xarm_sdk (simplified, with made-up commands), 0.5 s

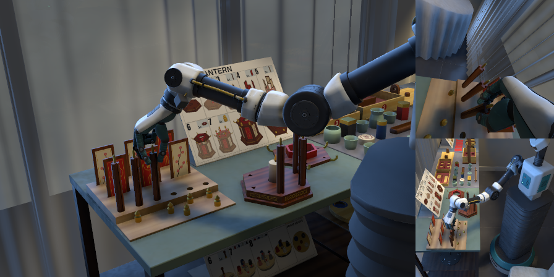R 678 -107 144, 0 0 -100, 87 50 0, 14, tips 15 30 125, 25 58 127, 7 60 126, -9 41 65, -22 39 59. Base. Camera 12 794 611, 46 -82 -36, -88 -47 -5
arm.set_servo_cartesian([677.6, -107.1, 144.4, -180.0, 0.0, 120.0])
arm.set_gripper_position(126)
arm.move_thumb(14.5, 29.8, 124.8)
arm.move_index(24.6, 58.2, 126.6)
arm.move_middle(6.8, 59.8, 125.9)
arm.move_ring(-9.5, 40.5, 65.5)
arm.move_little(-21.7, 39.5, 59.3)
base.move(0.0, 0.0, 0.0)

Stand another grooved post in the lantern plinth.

arm.set_servo_cartesian([677.9, -106.5, 158.9, -179.9, -0.1, 120.0])
arm.set_gripper_position(0)
arm.move_thumb(15.4, 36.2, 122.9)
arm.move_index(23.5, 54.4, 124.9)
arm.move_middle(5.8, 58.3, 124.8)
arm.move_ring(-10.0, 40.6, 61.7)
arm.move_little(-20.5, 39.5, 56.0)
base.move(0.2, 0.0, 0.0)
